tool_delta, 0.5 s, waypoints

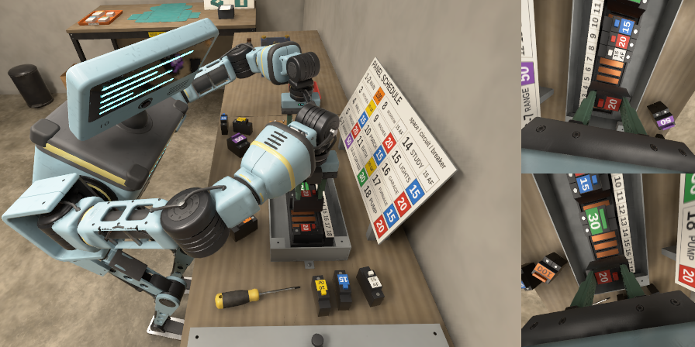R 108 558 524, 1 100 1, 100 -1 1, 43. L 106 557 802, -1 100 1, -100 -1 0, 43. Base. Camera 1565, -2 68 73, 100 2 0

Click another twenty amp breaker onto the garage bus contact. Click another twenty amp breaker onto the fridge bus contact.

R500498561500500500489 L501499563500500499489 B500500500
